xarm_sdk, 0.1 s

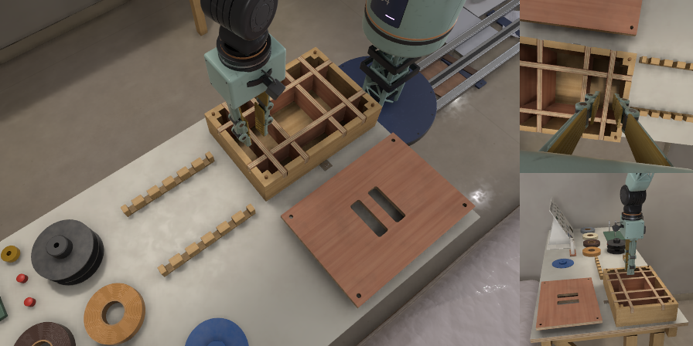R 750 178 924, 0 0 -100, 100 0 0, 33. Camera 997 595 1659, -24 -39 -89, -81 59 -4
arm.set_servo_cartesian([750.5, 177.7, 923.9, 179.9, -0.2, 90.1])
arm.set_gripper_position(158)

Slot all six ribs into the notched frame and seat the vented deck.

arm.set_servo_cartesian([741.3, 202.5, 949.4, 180.0, -0.1, 90.1])
arm.set_gripper_position(180)
